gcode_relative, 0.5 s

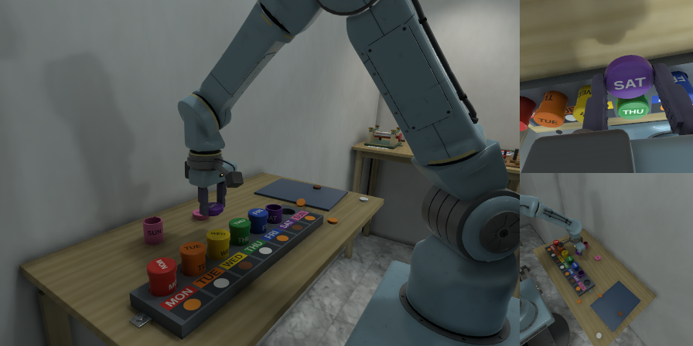R 505 142 85, 1 0 -100, 1 -100 0, 41. Base. Camera 73 586 343, 54 -79 -28, -82 -57 3

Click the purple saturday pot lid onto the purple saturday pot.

G91 G1 X-51.9 Y-97.9 Z18.9 A-0.3 B-0.2 C0.0 S31.5
